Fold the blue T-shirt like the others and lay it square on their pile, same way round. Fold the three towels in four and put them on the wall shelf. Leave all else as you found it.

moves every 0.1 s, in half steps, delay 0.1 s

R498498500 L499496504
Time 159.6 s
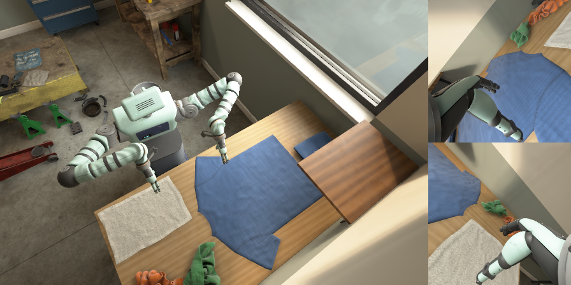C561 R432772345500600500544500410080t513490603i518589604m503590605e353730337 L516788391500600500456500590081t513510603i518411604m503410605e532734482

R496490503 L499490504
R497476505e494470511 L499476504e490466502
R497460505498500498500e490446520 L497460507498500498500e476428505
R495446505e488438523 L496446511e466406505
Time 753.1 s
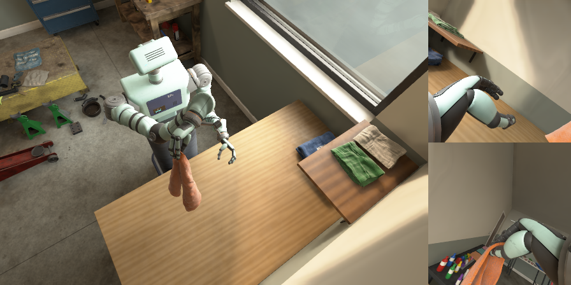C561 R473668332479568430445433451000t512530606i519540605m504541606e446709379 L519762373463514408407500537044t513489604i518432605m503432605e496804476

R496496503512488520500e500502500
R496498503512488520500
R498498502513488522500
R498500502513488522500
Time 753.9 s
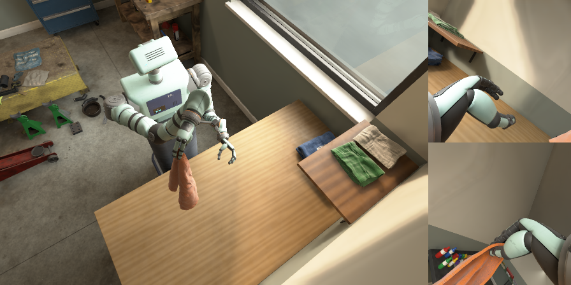C561 R474668333467573440479432430000t512530606i519540605m504541606e445708378 L519762372463514408407500537044t513489604i518432605m503432605e496804476

R498498502513488522500
R498498502513488522500
R498498502513488522500
R498498502515488521500
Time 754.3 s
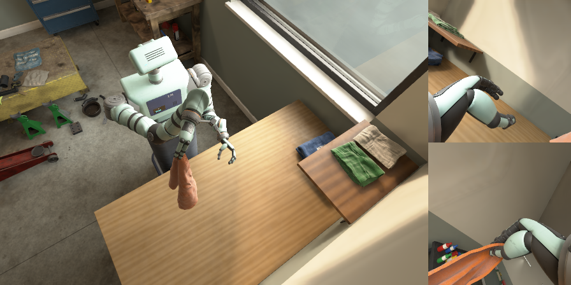C561 R474669333460572444497438422000t512530606i519540605m504541606e444707378 L519762373463514408407500537044t513489604i518432605m503432605e495804476

R498498502514488520500
R499500504512488520500
R498500502513488522500
R498500502513488522500e493488495
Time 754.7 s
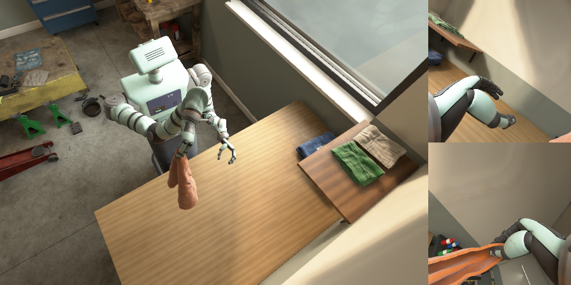C561 R475669334454571447514447416000t512530606i519540605m504541606e444706378 L519762373463514408407500537044t513489604i518432605m503432605e495804476

R498498502512488520500
R498498502512486520500
R499498504513486522500
R499500504513488522500
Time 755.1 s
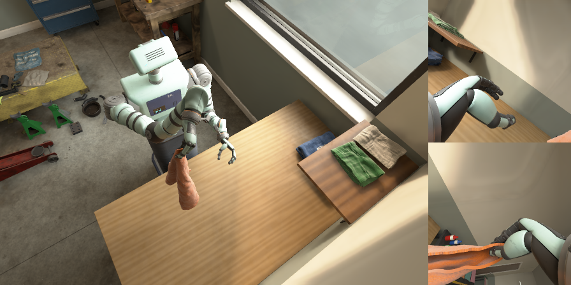C561 R475670334447568449530459414000t512530606i519540605m504541606e443704377 L519762372463514408407500537044t513489604i518432605m503432605e496804476

R498500502515488521500
R498500502515488521500
R499500504512488520500
R499498504510488518500
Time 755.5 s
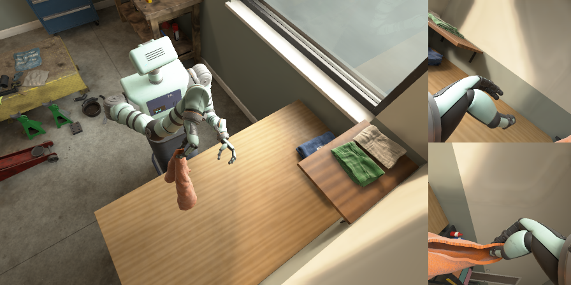C561 R475670334440564451544475414000t512530606i519540605m504541606e443702379 L519762372463514408407500537044t513489604i518432605m503432605e496804476

R496498503507494513500
hold
hold
hold
